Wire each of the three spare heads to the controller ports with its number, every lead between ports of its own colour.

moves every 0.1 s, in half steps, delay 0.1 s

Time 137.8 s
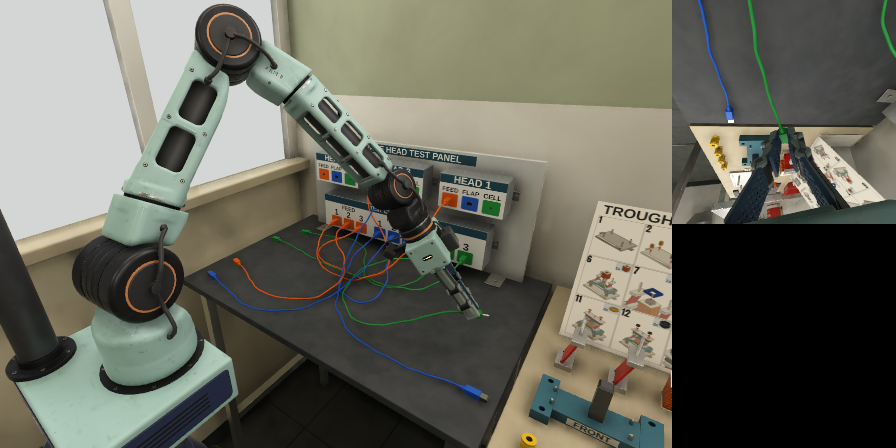C524 R564610400555582487522500598013e460494404

R518450551502464499500
R520450555502464499500
R522452554502464499500
R520452555502464499500
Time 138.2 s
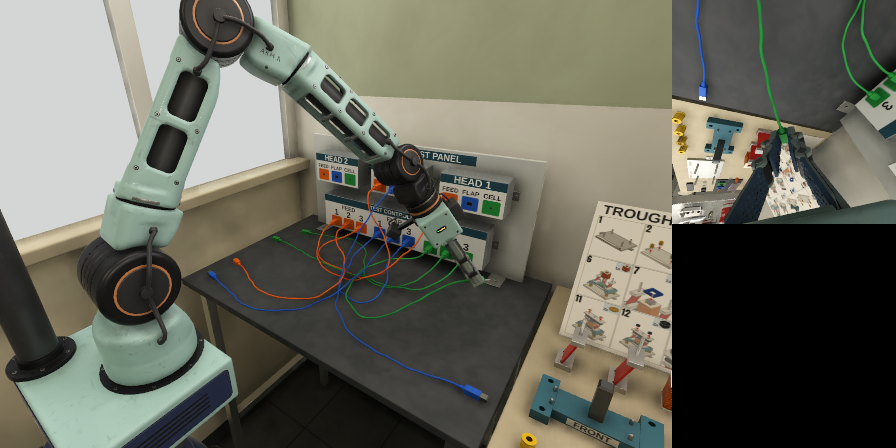C524 R568599411557582503495500600013e460488392

R519452553502466499500
R519450553500466500500
R519452553501464502500
R520452555502464499500
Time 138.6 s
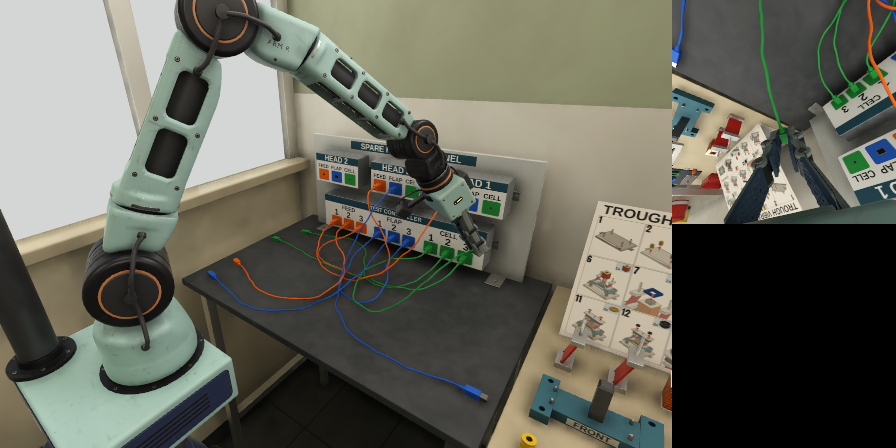C524 R572588423554582517469500595013e464487381

R522454554502464499500
R523460557502464499500
R526468559502464499500
R531488561502464499500
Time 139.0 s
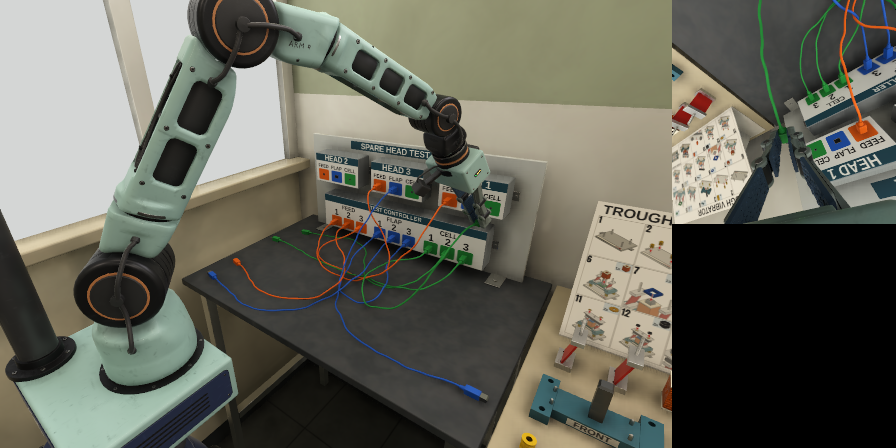C524 R577579435547582532445500584013e470489374

R536504561502466499500
R534516551502470499500
R527518539502476499500e553544493
R518516529502484499500
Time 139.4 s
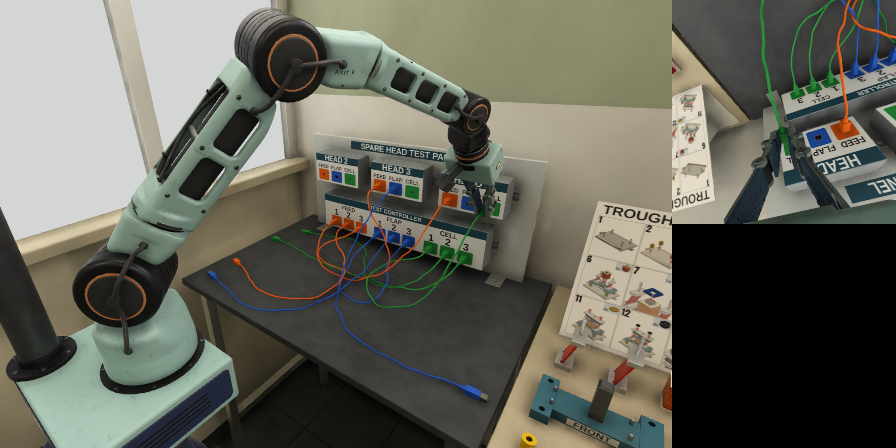C524 R584580447538582542426499568013e483498373

R515514520500492500500
hold
R501502504
hold
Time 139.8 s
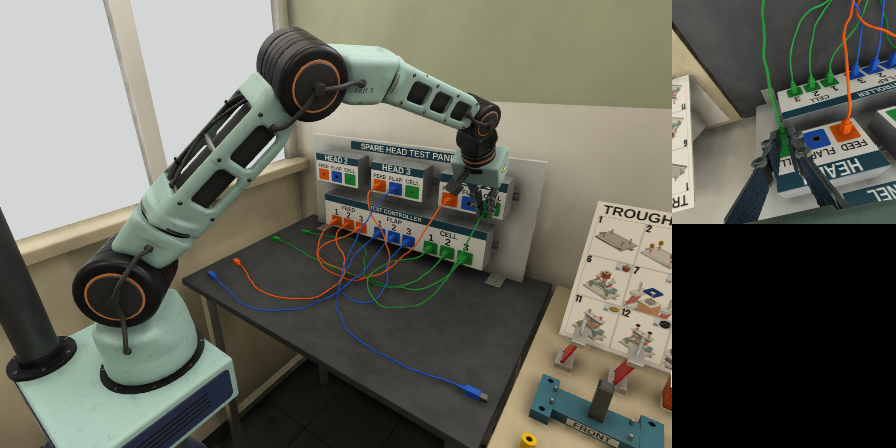C524 R586583451535582545423499563013e490503374

hold
hold
R502500506499498498500
R506500510
R510500513
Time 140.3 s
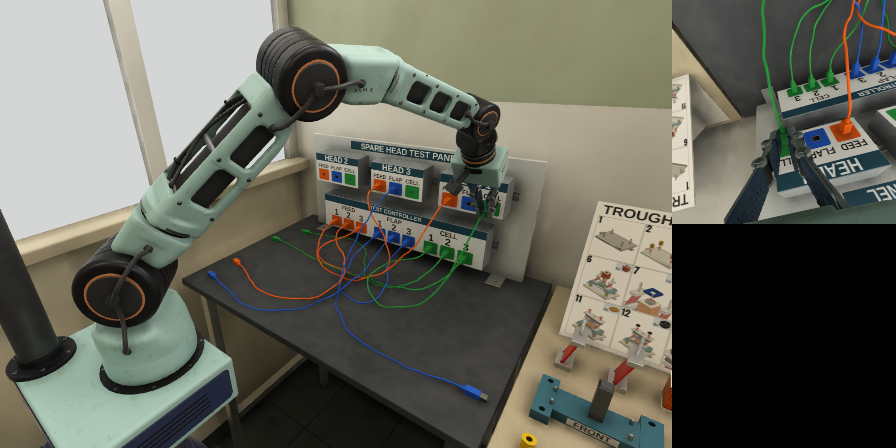C524 R587582451536582545422499563013e490504374

R510500515
R513500516
R516500519
R518500523
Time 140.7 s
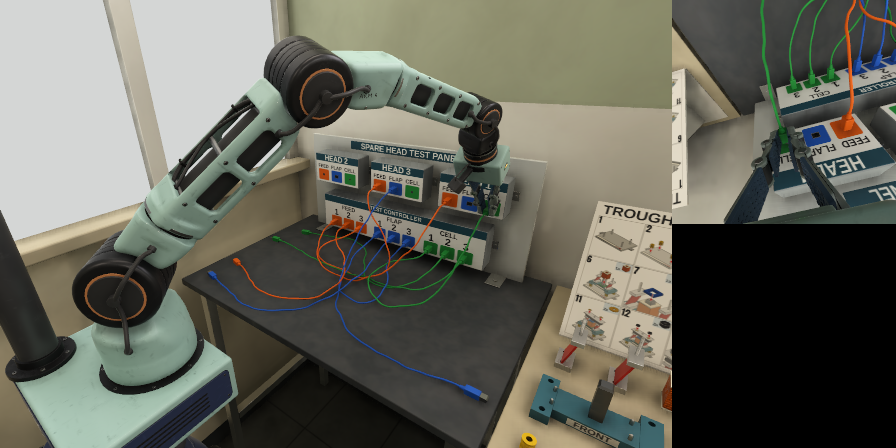C524 R589583454535583544422500563013e492506377

R519500525503500497500
R521502526
hold
R507500508
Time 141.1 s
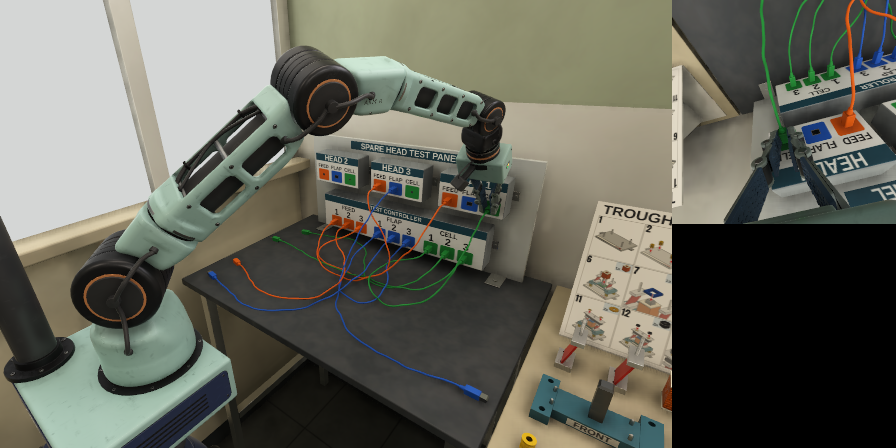C524 R590582455534583544422500562013e493509379

R499500498
R497500497
hold
hold
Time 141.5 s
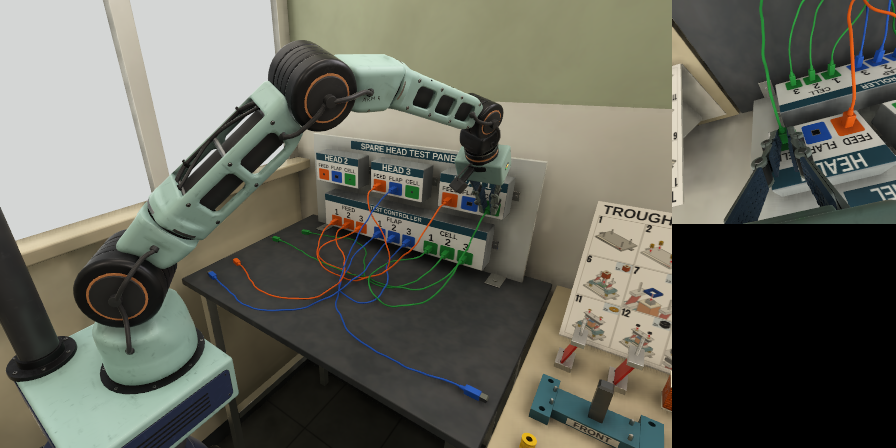C524 R590583455536582545422500562013e492507377

R497500499500500500512
hold
hold
hold
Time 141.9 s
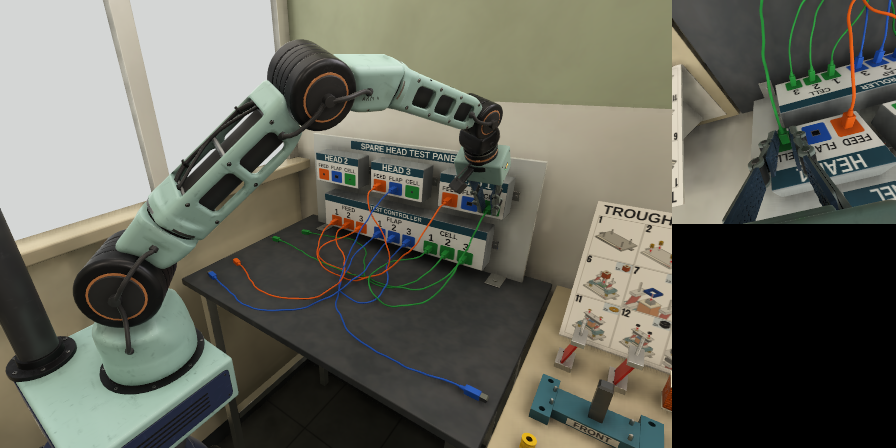C524 R590583455536582545422500562025e492507377

R499498498500502500500
R490486485500506500500
R479470470500514500500
R470460452500524500500
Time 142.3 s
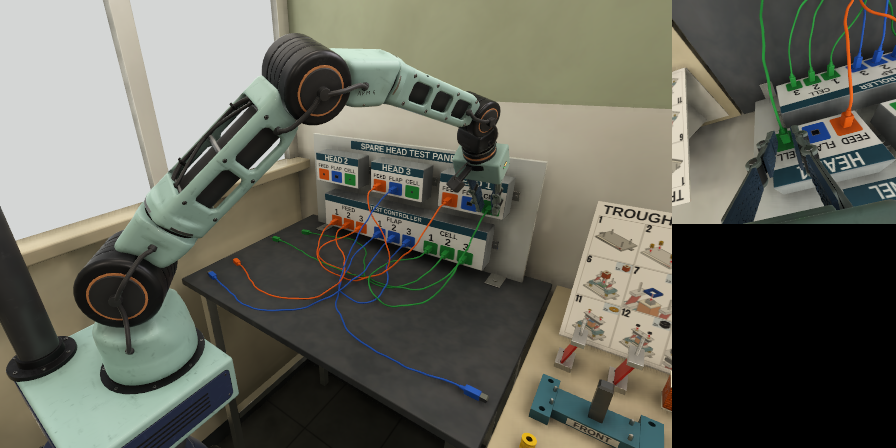C524 R588581453538582544424500565025e490505377

R465460441500532500500
R464472433500536500500
R464490426498536501500
R469510424499536503500
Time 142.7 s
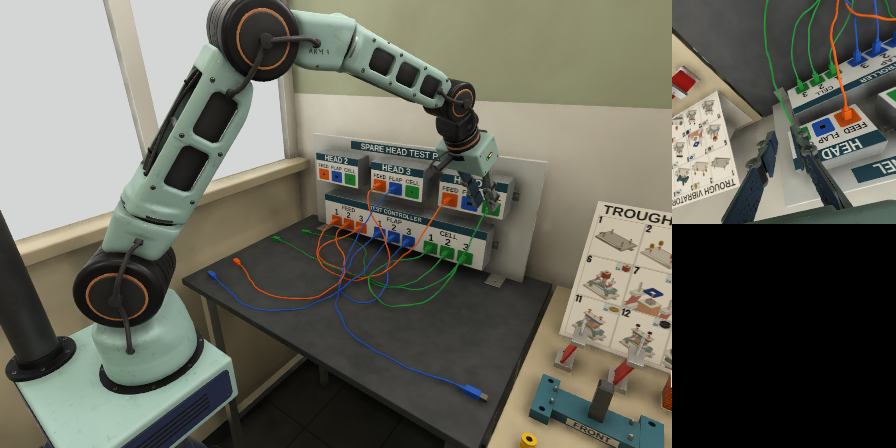C524 R581573439548581534442500582025e476492374

R471524423499536503500
R474536426498536501500
R476542430498538501500
R475546432498538501500
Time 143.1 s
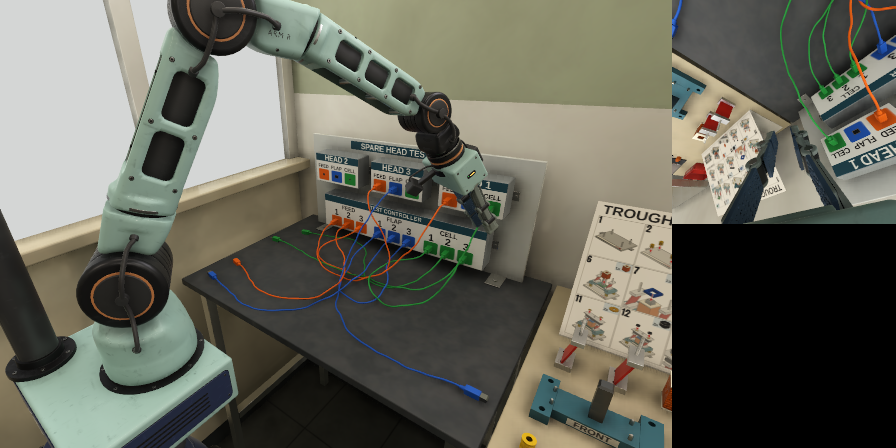C524 R574579423555582520467500594025e464486375

R477550434498536501500
R477552434500536500500
R477552434500538500500
R478552435498538501500
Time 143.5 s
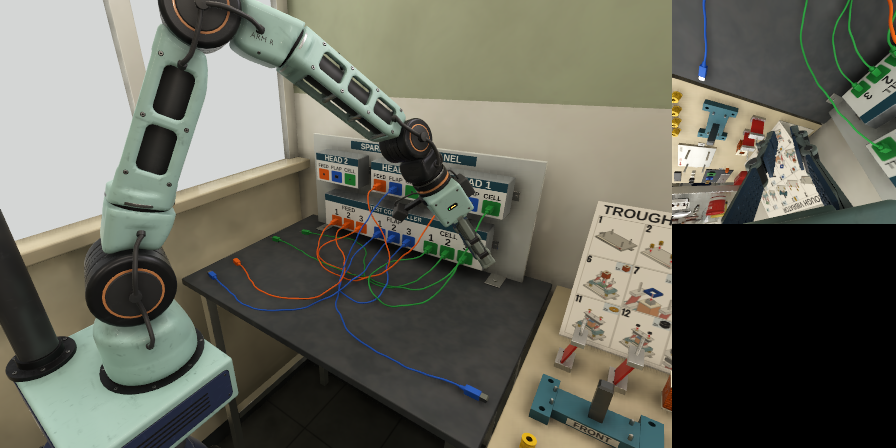C524 R569590408558581504494499600025e459485381

R478554435499538503500
R477554434501538502500
R476552434500536500500
R476552436498536501500
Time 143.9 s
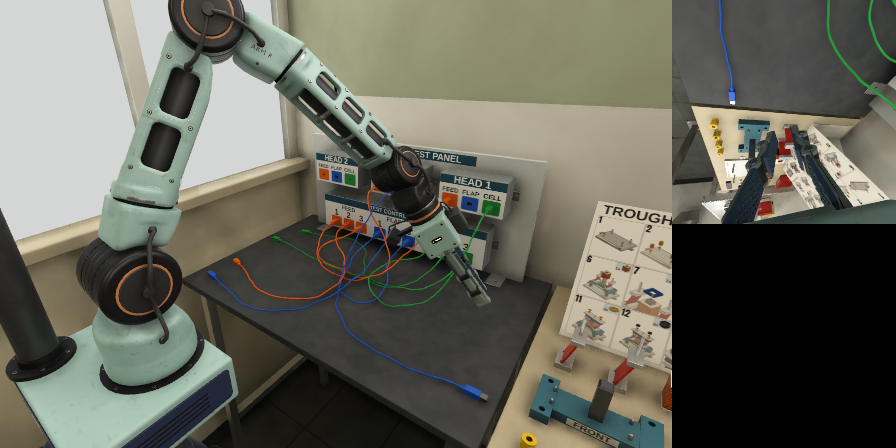C524 R564602393556582488522499597025e458487390

R479554437498538501500
R479556437498538501500e519532548
R479556442498536501500
R483554453500532500500
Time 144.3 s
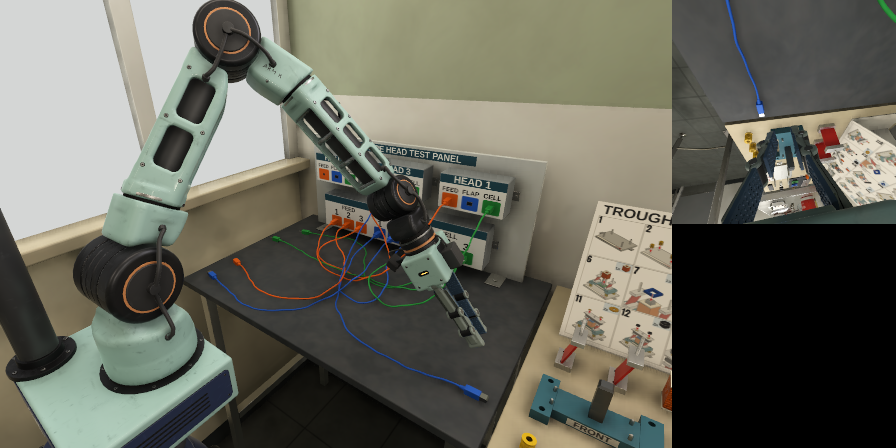C524 R559614380551582472548500588025e461493401

R488550470500524500500
R493540481500516500500
R496528489500510500500
R498514494
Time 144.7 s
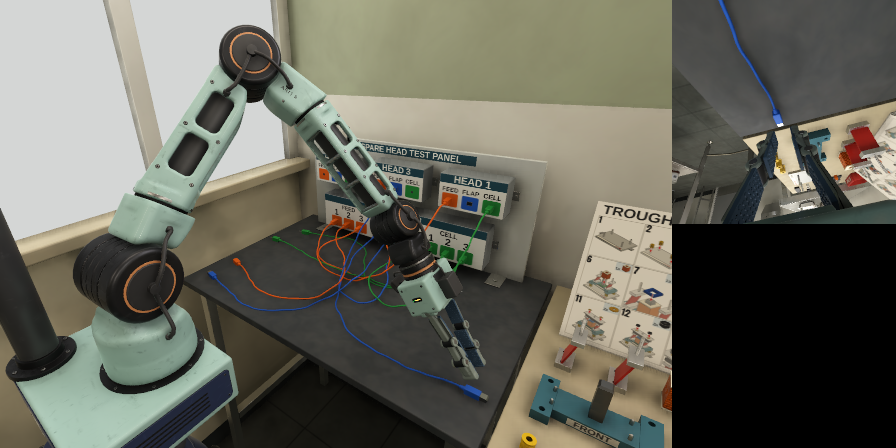C524 R557624374545582465562499578025e466501409

hold
hold
hold
R500518500
R499534498499498503500
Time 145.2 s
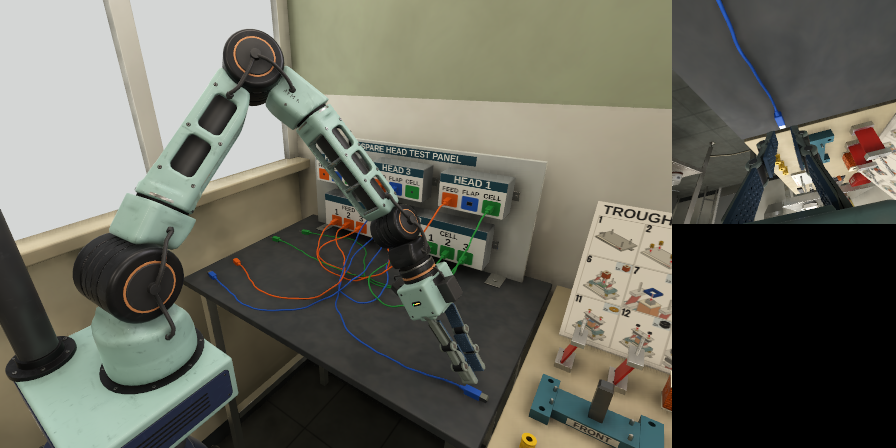C524 R557625373545582464563499578025e467502411

R499538498
R497534499500498500500
R497526499
R499518498
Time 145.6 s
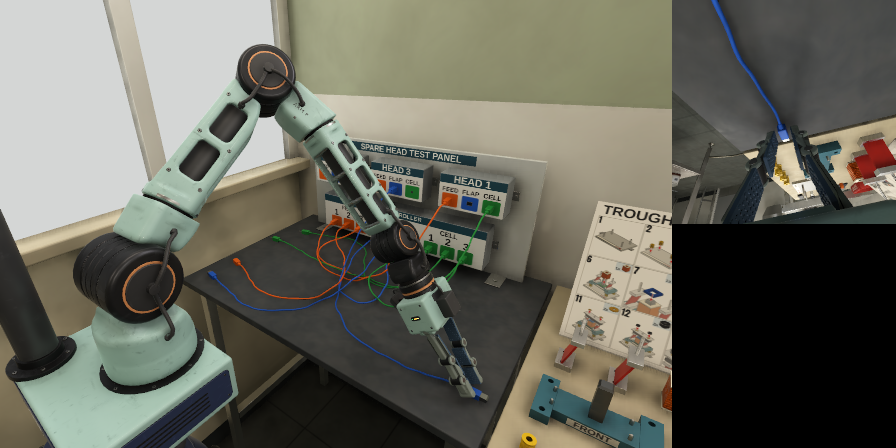C524 R556633373545582464562501579025e470508414

hold
R499504498501500502490
R500506500501500502490
R499506498500500500477
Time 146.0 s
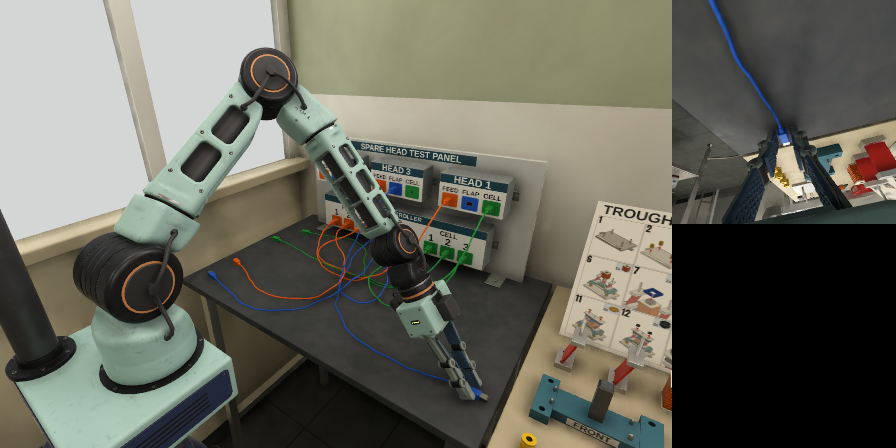C524 R557634373545582465562500579019e471509415

hold
hold
hold
hold
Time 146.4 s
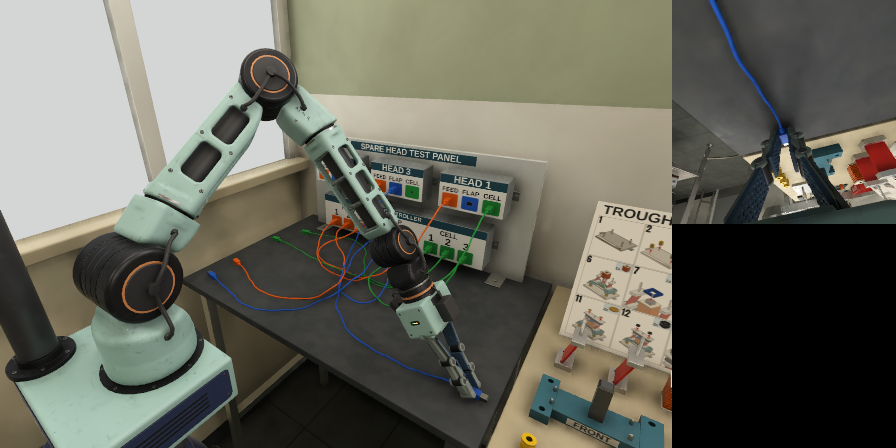C524 R556634373545582465562500579013e471509415

hold
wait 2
R500480500499494503500
R500452504501486502500
R501426508500476500500
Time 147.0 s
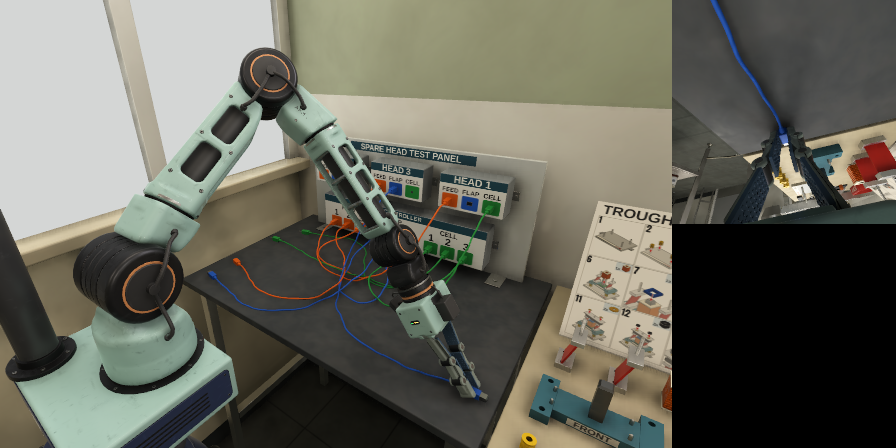C524 R556633373545582465560501580013e470508414

R504414516500468500500
R507416534500464500500
R508422551500464500500
R509434565500464500500
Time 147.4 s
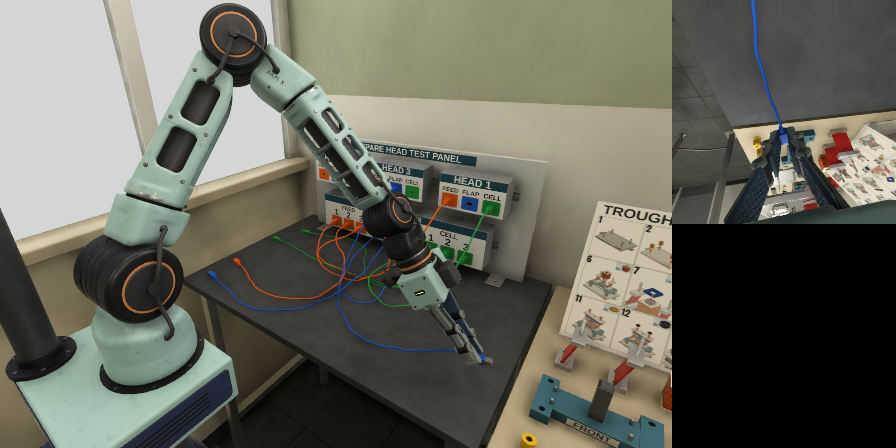C524 R557615377552582477541500591013e461493400

R512442573500464500500
R513446575500464500500
R512446577502464499500
R512446577502464499500
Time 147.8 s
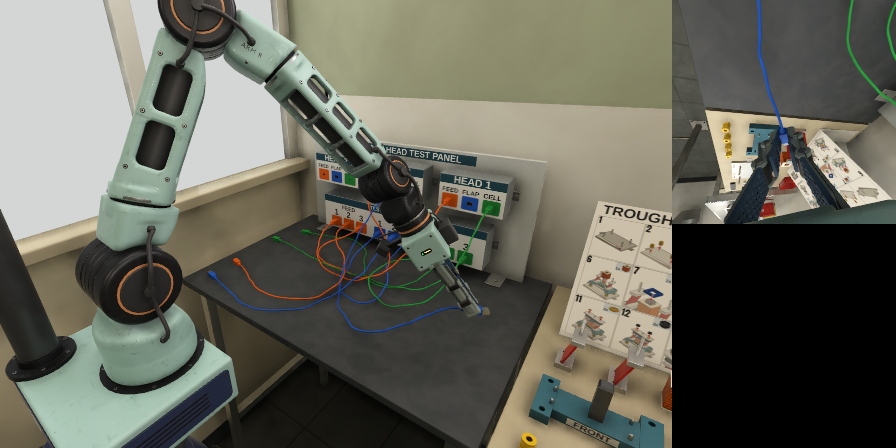C524 R559602392556582491514501599013e456485388

R513444579502464499500
R510446578502464499500
R509448576500464500500
R512446577500462500500
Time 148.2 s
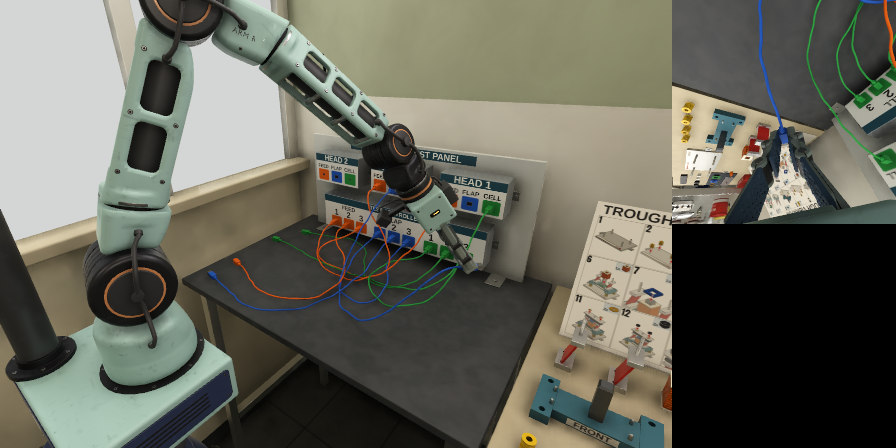C524 R562590409557582507487500599013e454482378

R513448579502462499500
R511454582502464499500
R513460585500464500500
R516472586500464500500
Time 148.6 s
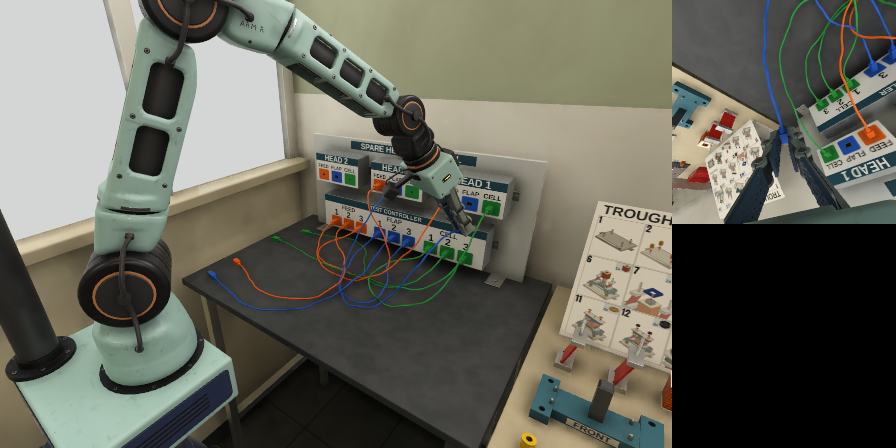C524 R564578427553582522460500592013e457483374

R519486589502462499500
R526506586502462499500
R530524580502464499500
R531532565503470501500
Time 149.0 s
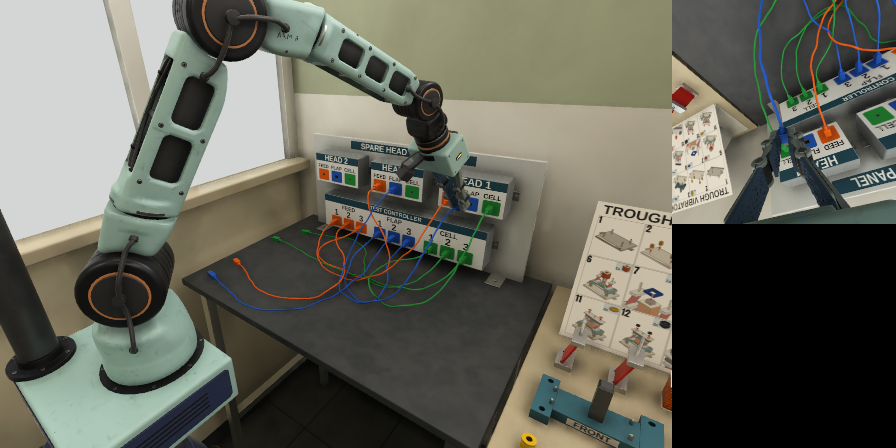C524 R569575446544582536437500577013e469488375

R527530550502476499500
R521524535502484499500e546536501
R516518524502492499500e530526501
R508508510
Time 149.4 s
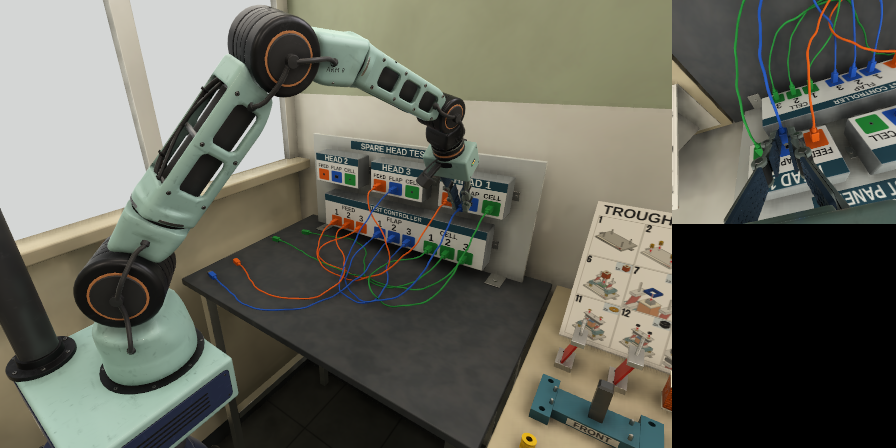C524 R575582458536582544423499564013e482497377

R501502504
hold
hold
hold
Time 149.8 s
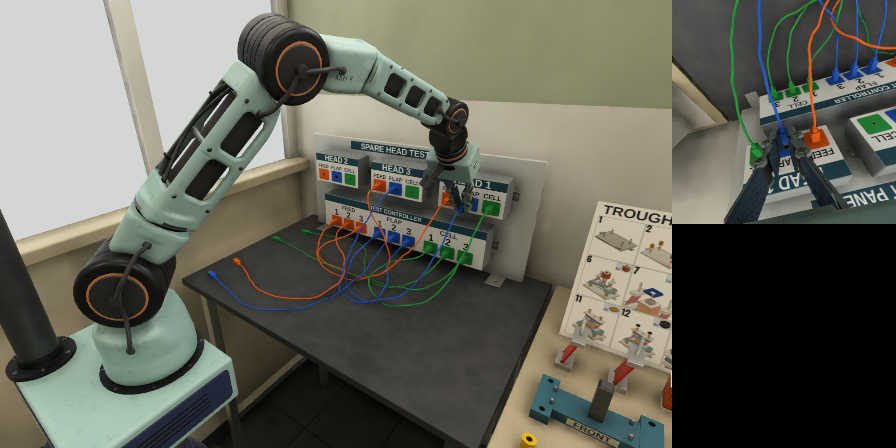C524 R576583459536582545422499563013e484499377

R503498503499498498500
R509498507
R512498513
R512500514
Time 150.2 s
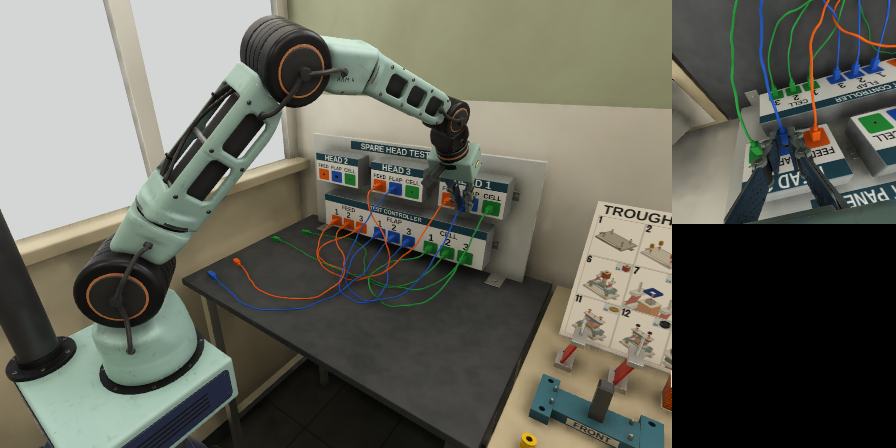C524 R577583460536582545422500562013e485500378

R512500514
R514500518
R517500521
R518500523
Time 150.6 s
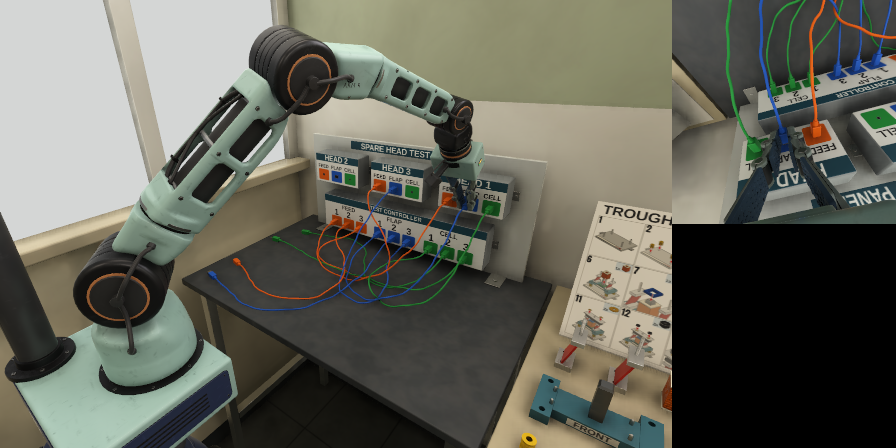C524 R579582463535583544422500562013e487502380

R519500525
hold
R506500509
R497500499
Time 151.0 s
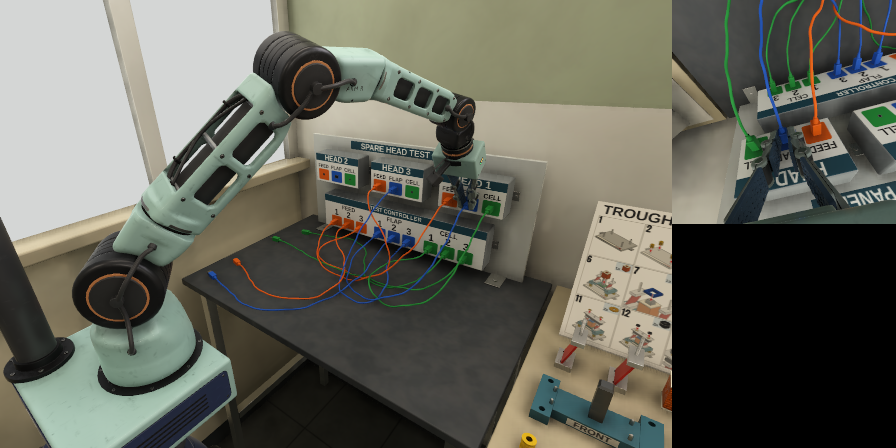C524 R580582464535583544422500562013e488504382

R496500495
hold
hold
R497500497500500500512
hold
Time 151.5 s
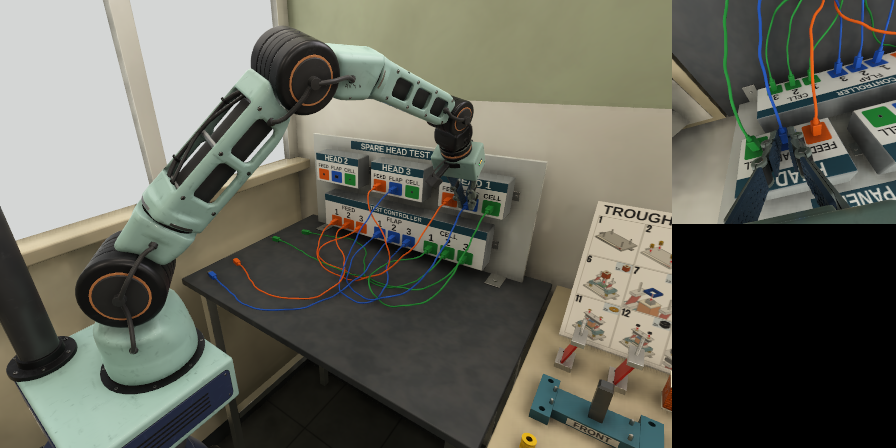C524 R580583464536582545422500562013e487502381

hold
hold
R497496499
R482482488500496500500
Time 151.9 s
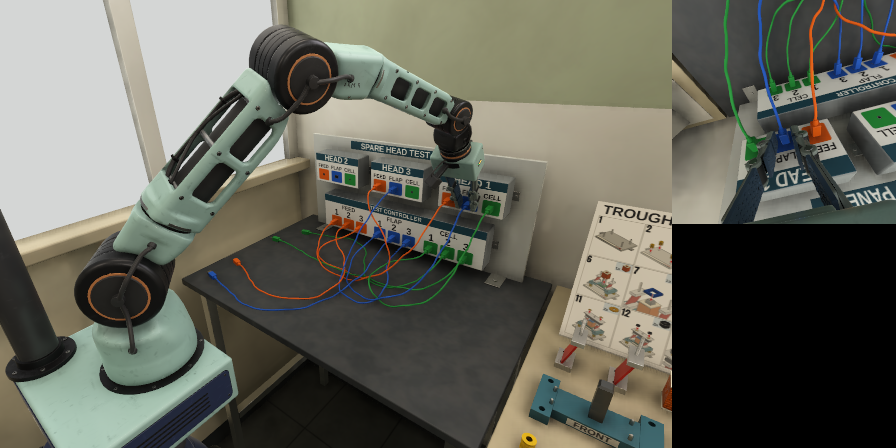C524 R579583463536582545422500562025e487502380

R464464476500488500500
R438450475500480500500
R418450488500474500500
R406464514498472501500
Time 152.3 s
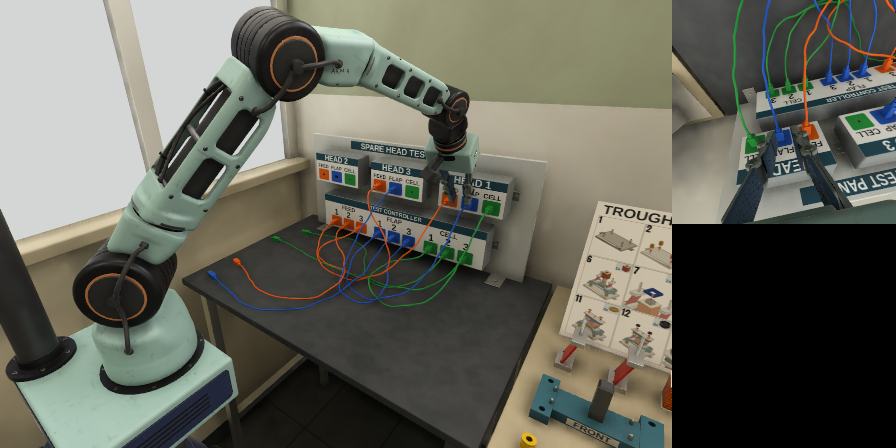C524 R572576459532582548417500556025e481496374

R403482537499470503500
R404496552499470503500
R406502555500470500500
R405502558500470500500
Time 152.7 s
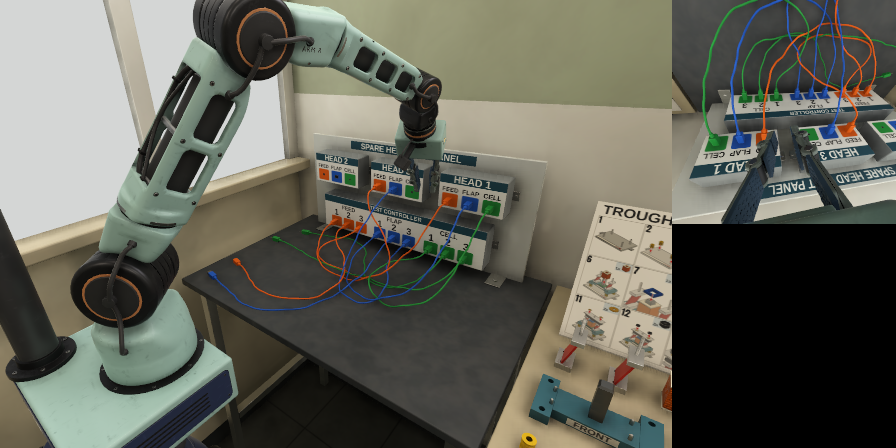C524 R551571466521582553407500537025e474490370

R407504557501470502500
R411504558501470502500
R409502558501470502500
R407504557498472501500
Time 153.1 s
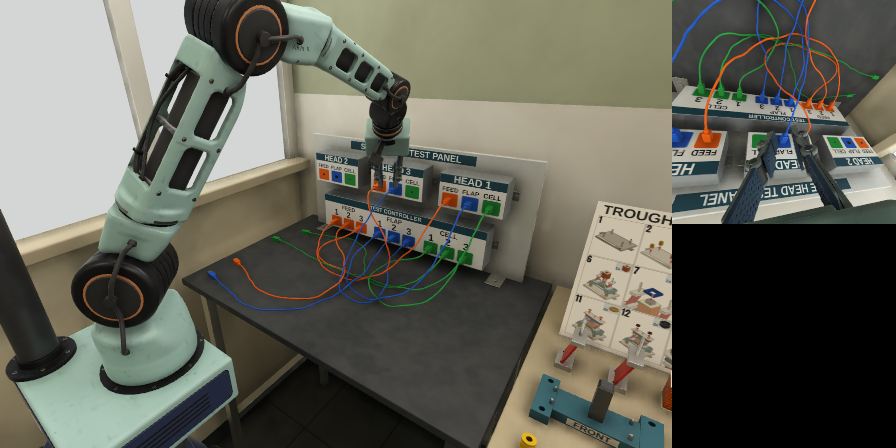C524 R531571479509582557401501515025e472490372

R407508557498472501500e509508518
R408514556501470502500e517514521
R416524553503470501500e518516527
R416540553500470500500e522522532
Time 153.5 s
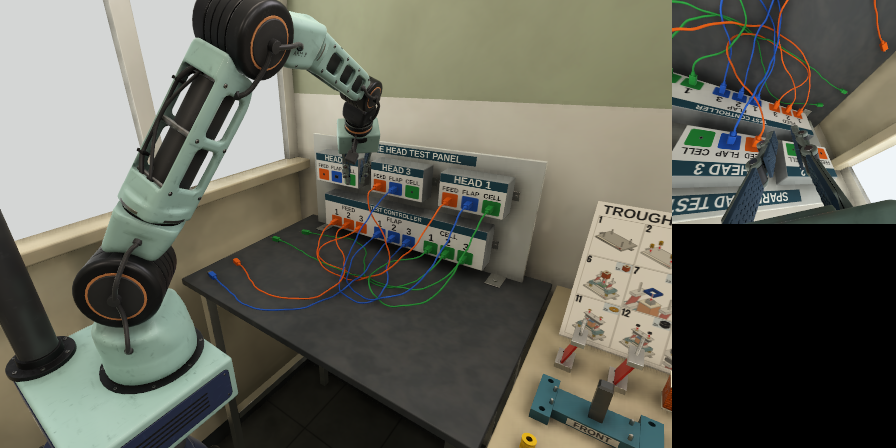C524 R510573492496582557400500493025e474491377

R419552550500472500500
R424558546501472502500
R424560546501470502500
R426560547502472499500
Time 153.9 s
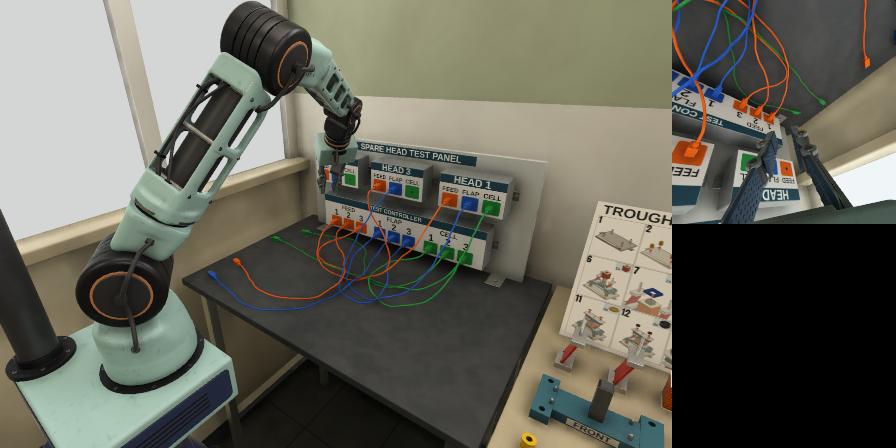C524 R492584503483582554404500471025e479497386

R426560545502472499500
R424560546500472500500
R426562545500472500500
R426562545500472500500
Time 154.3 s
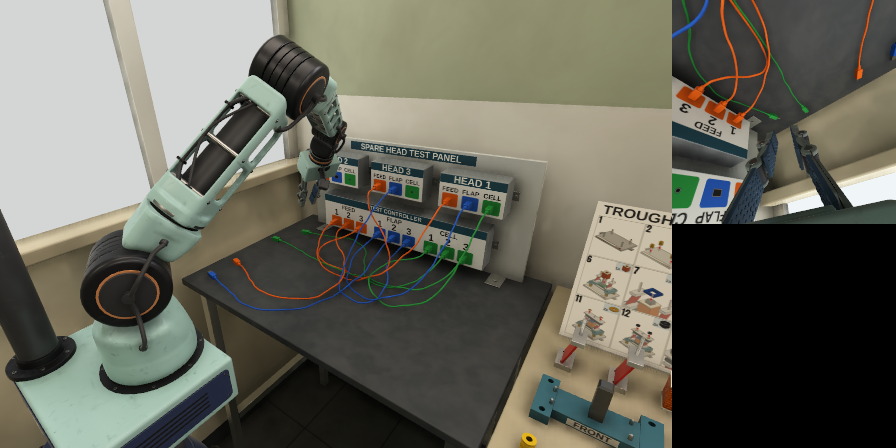C524 R476597513472582550413500451025e483507398

R426562545500472500500
R429564544502472499500
R431566543502472499500
R447560534501476502500
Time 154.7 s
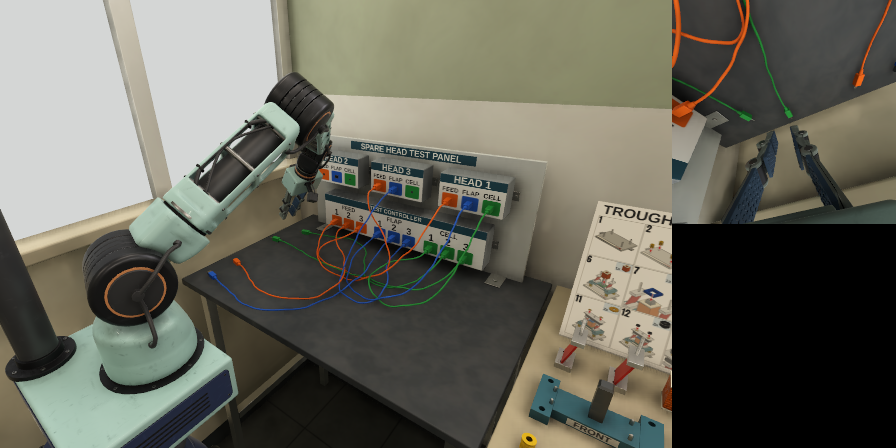C524 R459612523462582542426500432025e484521413

R460556525500480500500
R477544513502488499500
R486532508502494499500
R495516504
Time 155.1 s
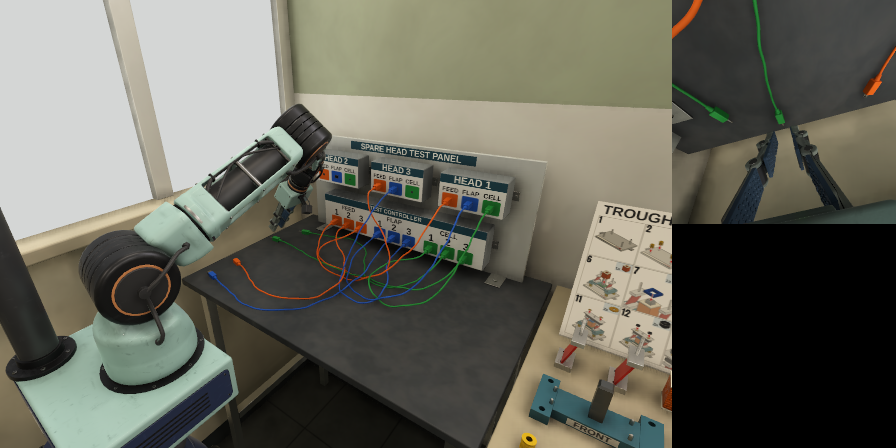C524 R450624529455582535438500422025e483533423

hold
hold
hold
R501514502
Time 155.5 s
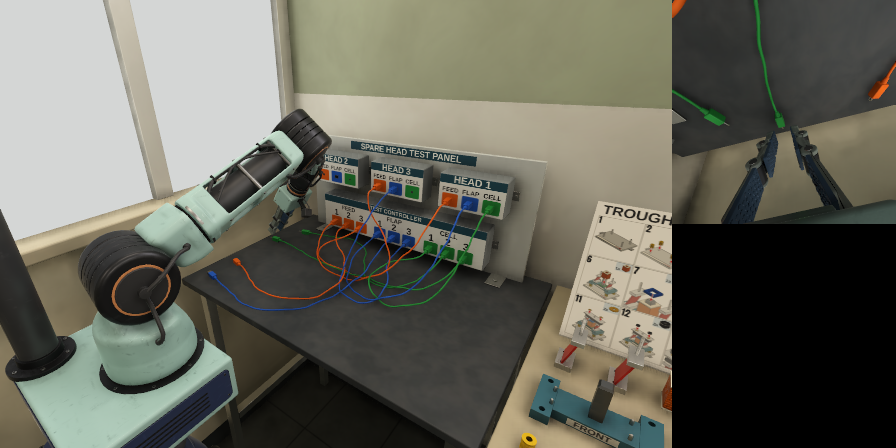C524 R449626530455582535438500421025e482535424

R499530503
R499536503501500502500
R501532504
R501526504
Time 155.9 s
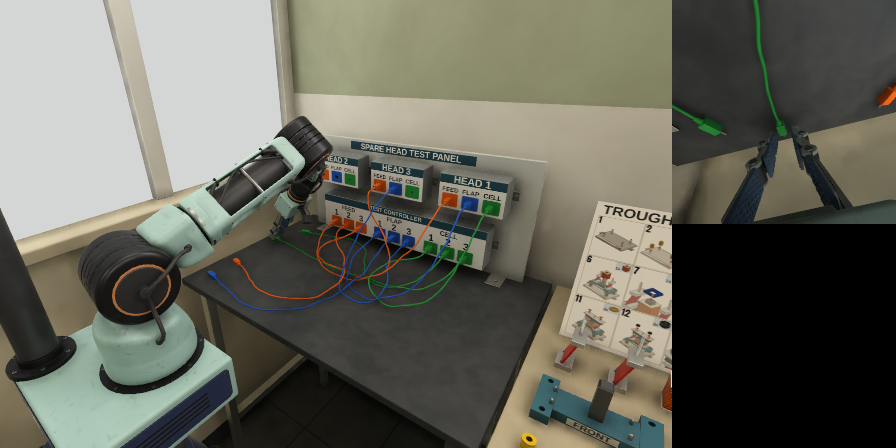C524 R449632530455582535438500421025e483538425

R499518503
R500508500
hold
R500502500500500500475
hold
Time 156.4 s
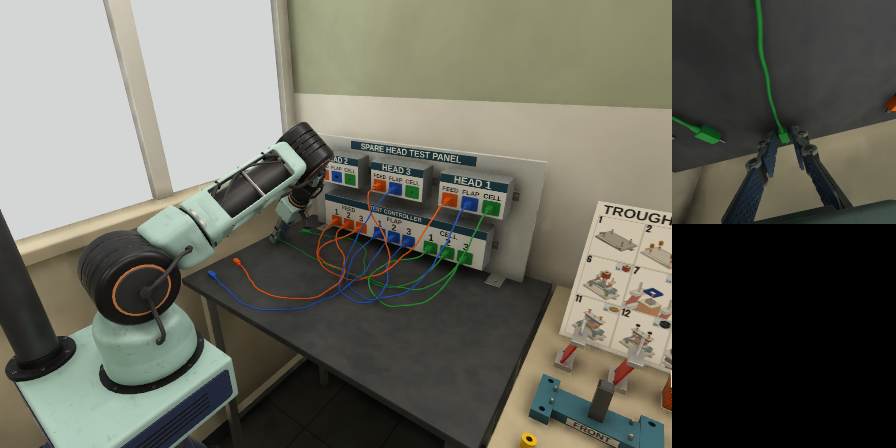C524 R449635531455582536438500421025e483541426

R500504500
hold
hold
hold
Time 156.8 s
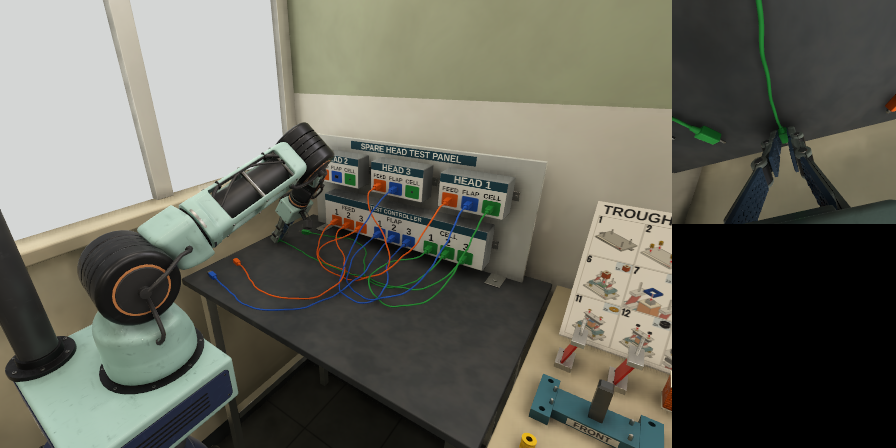C524 R449636531454581536438500421013e483541426

hold
hold
R502476499498506501500
R506446498498514501500
R510418494499522498500
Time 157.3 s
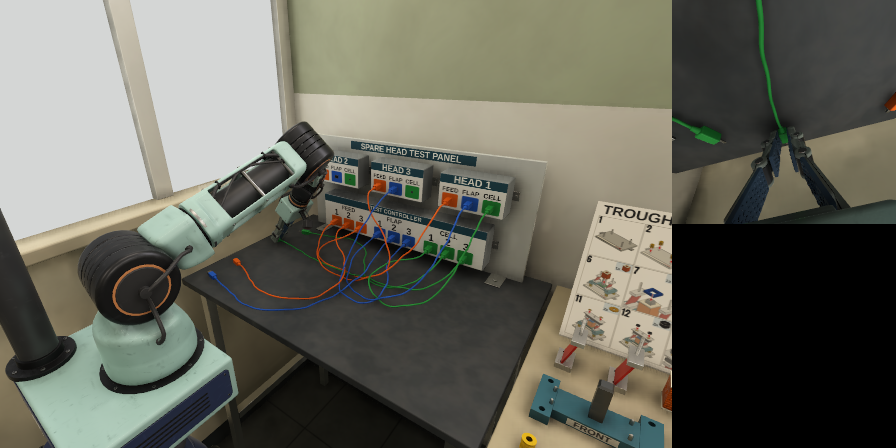C524 R449634531455582536437499423013e483539426

R519408488499528498500
R534412478500532500500
R551422466501534502500
R565434459499534503500
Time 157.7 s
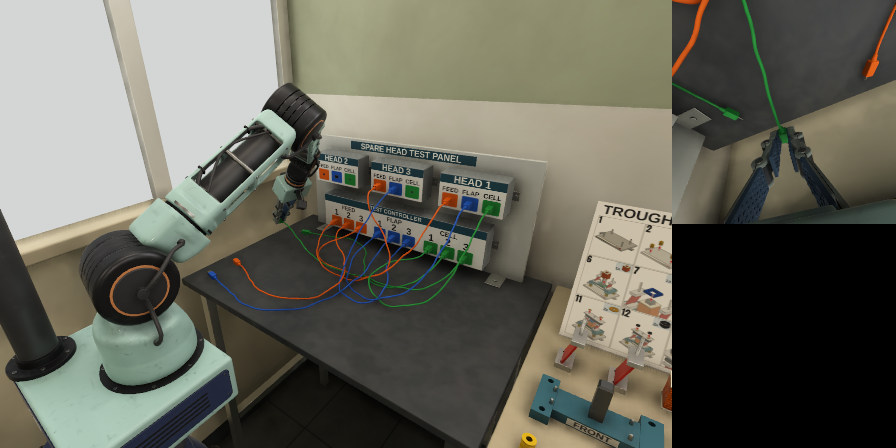C524 R454615528464582545422500437013e481521417

R571440456498532501500
R571444456497532499500
R572444454500532500500
R570444454500532500500
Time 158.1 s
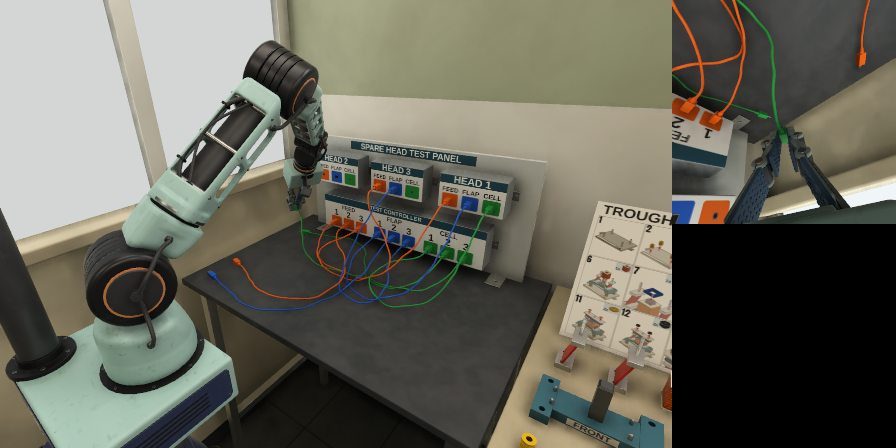C524 R469601518477582553408500460013e478505403

R571444456498532501500
R571444456498534501500
R572444454499534498500
R574444453499534498500
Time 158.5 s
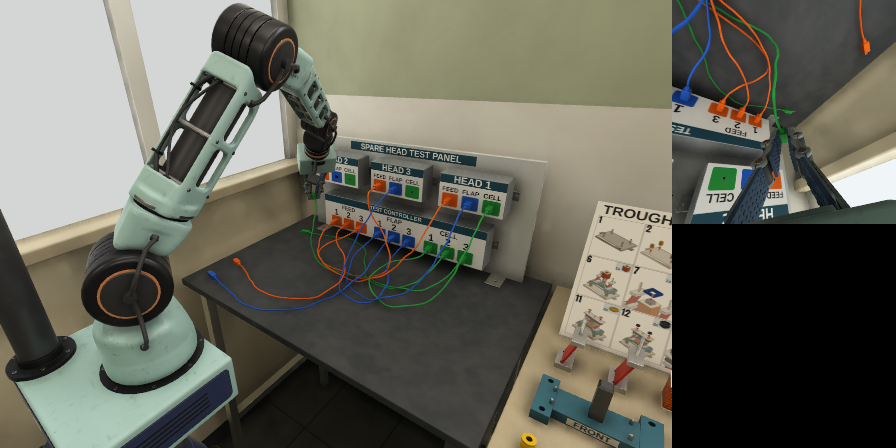C524 R485588508490582557401499484013e472494391

R574446453498534501500
R576452452498532501500
R579458451500532500500
R584470447499534498500
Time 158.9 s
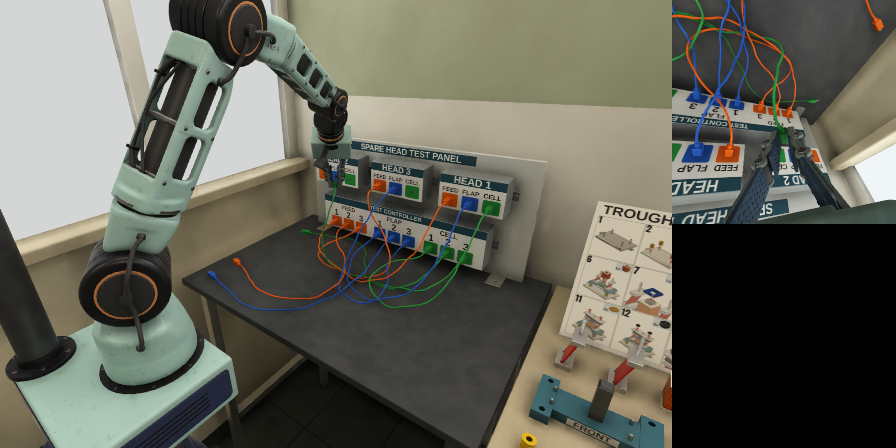C524 R501576497505582557400499510013e463487383

R586484446499534498500
R587496448500534500500
R593504452500534500500
R593518469499534498500
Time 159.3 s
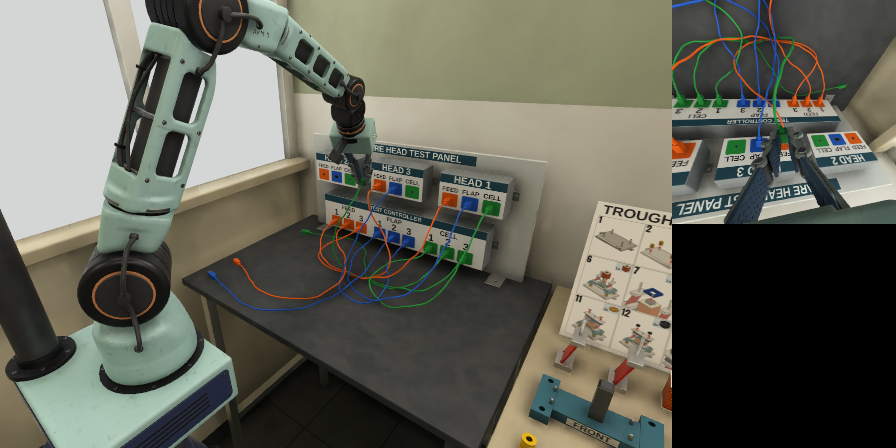C524 R520572485519582554406499535013e459484379

R589532486499534498500
R574538507499530498500
R554538521500524500500
R536530524499516498500
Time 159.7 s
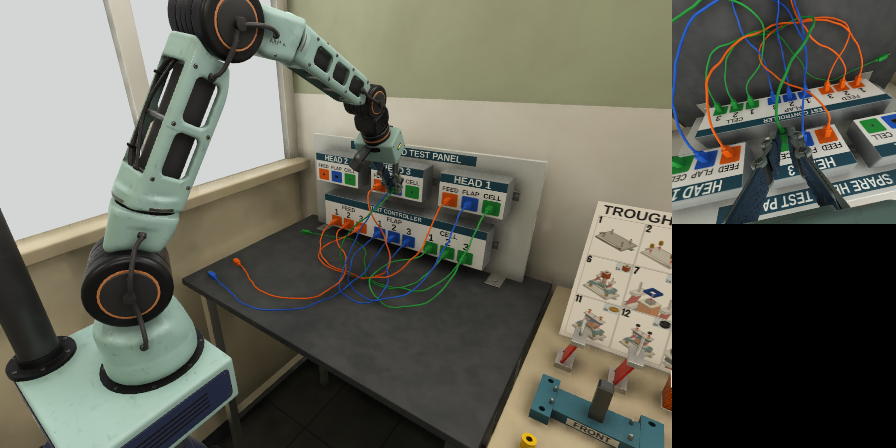C524 R539577481532582548417499556013e464488385

R523520519501508497500
R510510509
hold
hold
